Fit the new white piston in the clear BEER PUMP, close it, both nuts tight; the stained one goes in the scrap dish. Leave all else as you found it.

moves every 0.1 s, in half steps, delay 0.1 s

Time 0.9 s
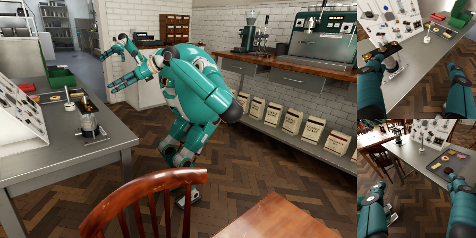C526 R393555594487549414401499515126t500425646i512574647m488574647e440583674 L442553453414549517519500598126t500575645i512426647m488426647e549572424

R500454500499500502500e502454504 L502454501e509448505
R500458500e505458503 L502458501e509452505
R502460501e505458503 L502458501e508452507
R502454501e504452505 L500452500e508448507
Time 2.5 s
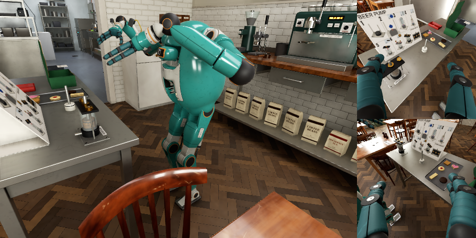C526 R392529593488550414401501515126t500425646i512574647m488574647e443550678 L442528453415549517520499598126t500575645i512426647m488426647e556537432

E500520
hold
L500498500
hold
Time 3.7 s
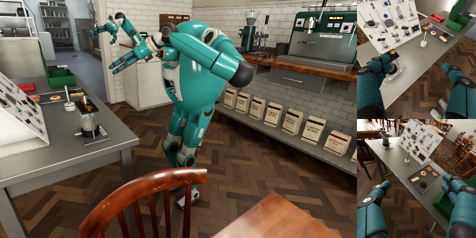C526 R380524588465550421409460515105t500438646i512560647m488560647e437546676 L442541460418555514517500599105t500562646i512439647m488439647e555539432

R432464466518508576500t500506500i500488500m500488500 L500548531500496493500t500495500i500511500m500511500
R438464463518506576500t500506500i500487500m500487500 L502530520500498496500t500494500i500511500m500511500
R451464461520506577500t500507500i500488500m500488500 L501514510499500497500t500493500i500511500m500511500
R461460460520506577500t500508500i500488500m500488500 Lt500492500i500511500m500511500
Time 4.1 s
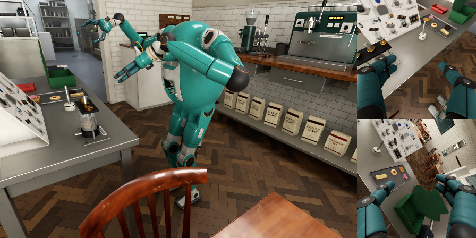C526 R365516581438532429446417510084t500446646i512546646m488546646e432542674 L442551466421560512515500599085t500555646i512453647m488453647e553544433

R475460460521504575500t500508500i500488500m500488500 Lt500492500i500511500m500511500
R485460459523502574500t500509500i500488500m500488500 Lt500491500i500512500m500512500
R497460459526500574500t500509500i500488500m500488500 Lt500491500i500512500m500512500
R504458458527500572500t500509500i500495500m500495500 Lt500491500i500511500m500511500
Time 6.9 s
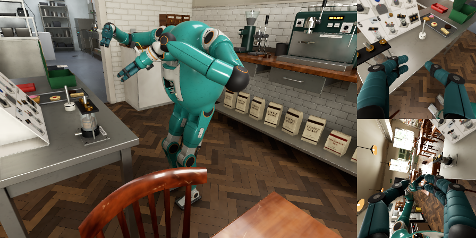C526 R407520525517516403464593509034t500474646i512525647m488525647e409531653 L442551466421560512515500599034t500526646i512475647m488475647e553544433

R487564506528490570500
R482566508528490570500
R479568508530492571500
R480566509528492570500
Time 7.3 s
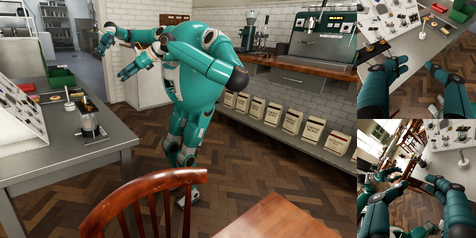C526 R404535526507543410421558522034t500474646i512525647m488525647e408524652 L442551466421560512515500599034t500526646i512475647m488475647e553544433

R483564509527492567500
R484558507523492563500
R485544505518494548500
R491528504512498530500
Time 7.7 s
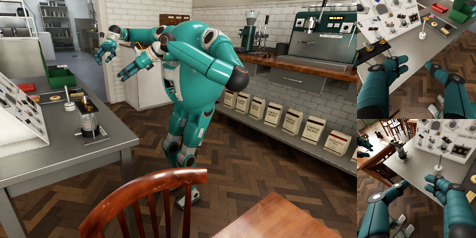C526 R400548528487558420403510523034t500474646i512525647m488525647e407522650 L442551466421560512515500599034t500526646i512475647m488475647e553544433

R497512501
R500504500502500504500
hold
hold
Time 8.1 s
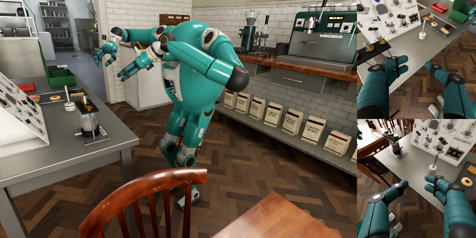C526 R399551528482560422403499522034t500474646i512525647m488525647e406523648 L442551466421560512515500599034t500526646i512475647m488475647e553544433

hold
B501503500
B504508500
B507513501
B510518501
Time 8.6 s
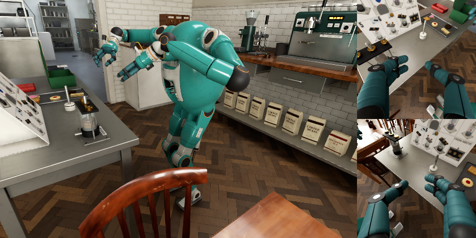C526 R399551527482560422402500522034t500474646i512525647m488525647e406523647 L442550464421560512515500599034t500526646i512475647m488475647e553544432

B512523501
B514527501
B516530502
B518533502
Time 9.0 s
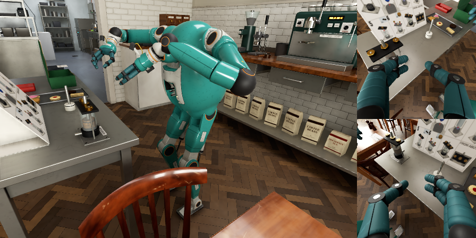C526 R401551514482560422402500522034t500474646i512525647m488525647e407523636 L444551452421560511514500599034t500526646i512475647m488475647e555544421

B519535502
B519536502
B519537502
B518536502
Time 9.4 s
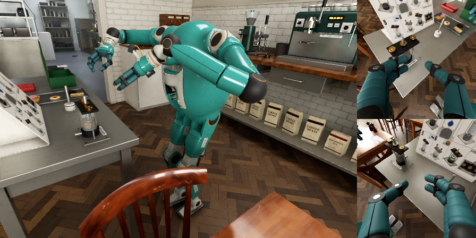C526 R403551496483560422402500521034t500474646i512525647m488525647e408523618 L447551434421560511514500599034t500526646i512475647m488475647e558544404

B518534502
B517531502
B515529502
B513525501
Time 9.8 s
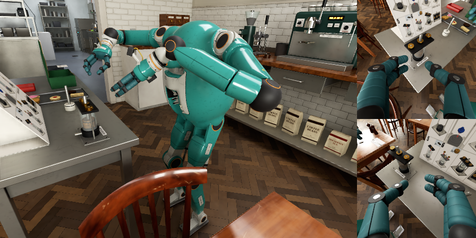C526 R405551479483560422402500521034t500474646i512525647m488525647e410523601 L449551417421560511513500599034t500526646i512475647m488475647e561544388

B511521501
B508516501
L499500502 B506511501
B503505500
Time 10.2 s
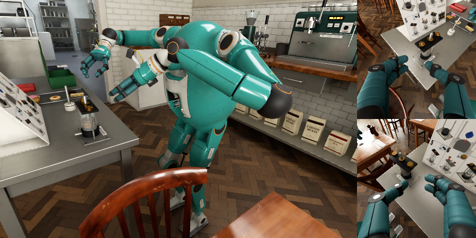C526 R407551469484560422402500520034t500474646i512525647m488525647e411523590 L451551407421560510513500599034t500526646i512475647m488475647e563544377

hold
hold
hold
hold
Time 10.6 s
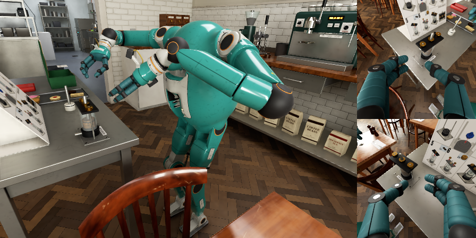C526 R407551468484560422402500520034t500474646i512525647m488525647e412523588 L451551407421560510513500599034t500526646i512475647m488475647e563544376

hold
E502510
E508533
E514557
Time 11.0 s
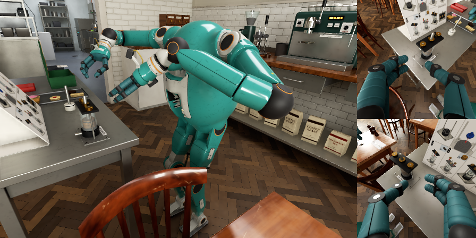C526 R407551468484560422402500520034t500474646i512525647m488525647e412523588 L451551407421560510513500599034t500526646i512475647m488475647e563544376

E516567
E513555
hold
hold
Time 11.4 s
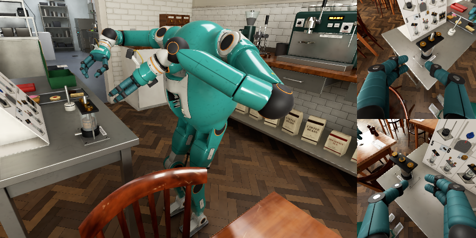C526 R407551468484560422402500520034t500474646i512525647m488525647e412523588 L451551407421560510513500599034t500526646i512475647m488475647e563544376

hold
hold
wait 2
R500500497503500500500
R501496486514504495500
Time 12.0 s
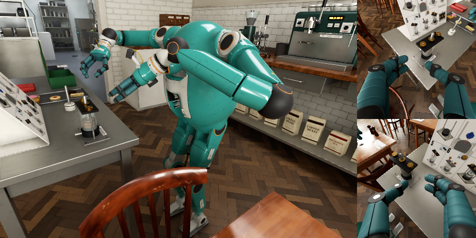C526 R407551468483560422402500520034t500474646i512525647m488525647e412523588 L451551407421560510513500599034t500526646i512475647m488475647e563544376

R502490470527508490500
R505486449543512484500
R505482435556514481500
R507480429561516480500
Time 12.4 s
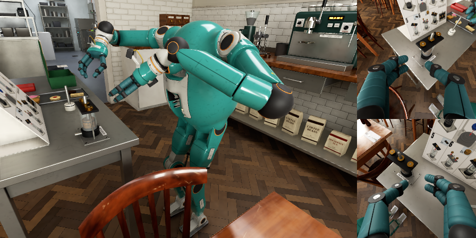C526 R407550462485575435403502526034t500474646i512525647m488525647e405522572 L451551407421560510513500599034t500526646i512475647m488475647e563544376

R508480431561518480500
R507482436558516481500
R505486442555514483500e535440350
R500502446542512486500e541450379
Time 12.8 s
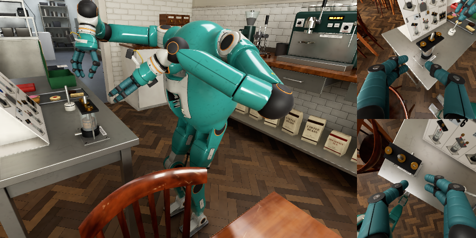C526 R409546448493597476408503538034t500474646i512525647m488525647e403512533 L451551407421560510513500599034t500526646i512475647m488475647e563544376

R492520453526508492500
R489532467515504496500
R488530482506502499500
R491520491
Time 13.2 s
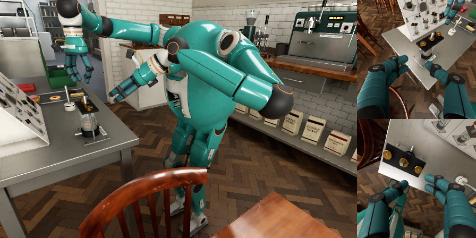C526 R409550439500600500410500544034t500474646i512525647m488525647e411506512 L451551407421560510513500599034t500526646i512475647m488475647e563544376

hold
hold
hold
hold
R498516499
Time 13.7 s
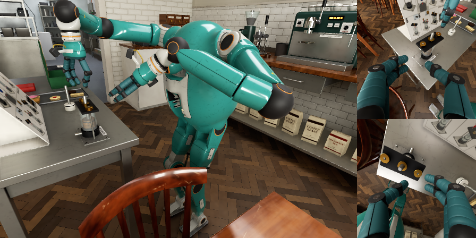C526 R408552438500600500410500544034t500474646i512525647m488525647e411507511 L451551407421560510513500599034t500526646i512475647m488475647e563544376

R497532500
R497546500
R497552500
R498548499
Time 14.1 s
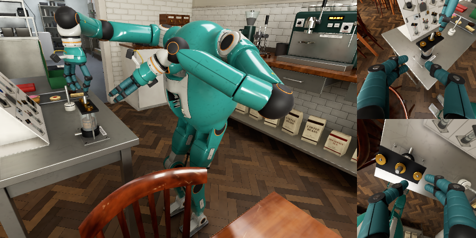C526 R407558438500600500410500544034t500474646i512525647m488525647e410511512 L451551407421560510513500599034t500526646i512475647m488475647e563544376

R500538500
R500526500
R499516502
R500508500
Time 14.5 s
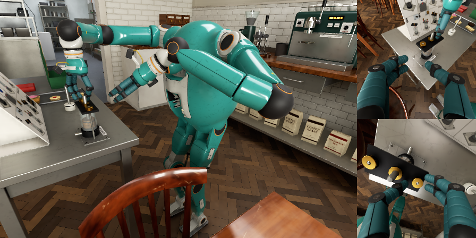C526 R407567438500600500410500544034t500474646i512525647m488525647e410515512 L451551407421560510513500599034t500526646i512475647m488475647e563544376

R500504500
hold
hold
R500502500t500505500i500495500m500495500
R500500500
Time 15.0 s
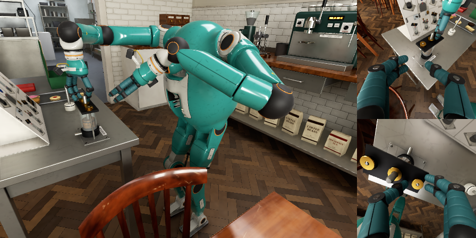C526 R407567438500600500410500544034t500474646i512525647m488525647e410515512 L451551407421560510513500599034t500526646i512475647m488475647e563544376

Rt500505500m500495500
Rt500505500i500495500m500495500
Rt500505500i500495500m500495500
Rt500502499i500499499m500498499
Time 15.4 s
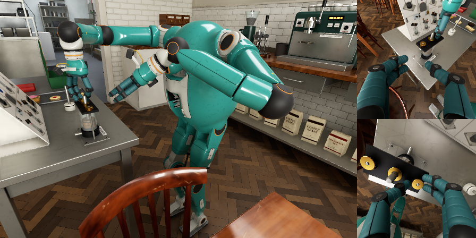C526 R407567438500600500410500544022t500480646i512519647m488520647e410515512 L451551407421560510513500599034t500526646i512475647m488475647e563544376

R500500500t500505498i500497499m500495498
R500500500500494500500t500509496i500494498m500492497
R500498500498458499500t500511496i500493498m500491497
R499498502498420499500t500511496i500492498m500490497
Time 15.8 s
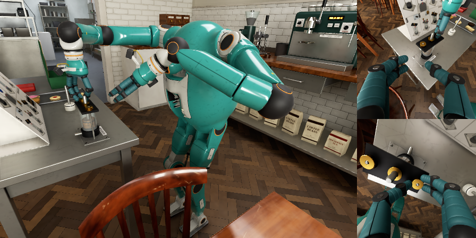C526 R407567438500600500408500539017t500483645i512516646m488518646e410515512 L451551407421560510513500599034t500526646i512475647m488475647e563544376

R499498502500404500500t500507498i500497499m500493498
R499498502500400500500
R499498502500398500500t500509497i500497499m500493498
R497500500500400500500t500508497i500498499m500494498
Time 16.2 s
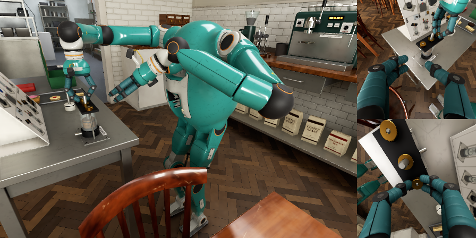C526 R407567438500600500405500469017t500482645i512515645m488517646e410515513 L451551407421560510513500599034t500526646i512475647m488475647e563544376

R497500500500400500500t500510497i500497499m500493498
R497498500500400500500t500508497m500494498
R496498499500400500500t500503499i500499500m500498500
R496500499498406499500t500499500i500501500m500501500
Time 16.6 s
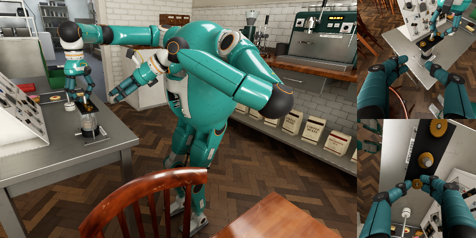C526 R407567438500600500452500412017t500482645i512514645m488517646e410515513 L451551407421560510513500599034t500526646i512475647m488475647e563544376

R497500498498440499500t500498500i500503500m500503500
R498500499500486500500t500498500i500504500m500504500
R501500498500546500500m500503500
R501498498500596500500
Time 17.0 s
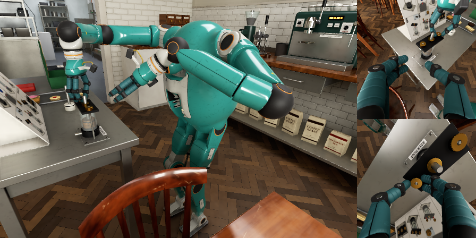C526 R406567438500600500479500402023t500479646i512517646m488520646e410515513 L451551407421560510513500599034t500526646i512475647m488475647e563544376

R501496498500616500500t500500499
R503494500502618501500
R503492500502620501500
R501494498500620500500i500501500
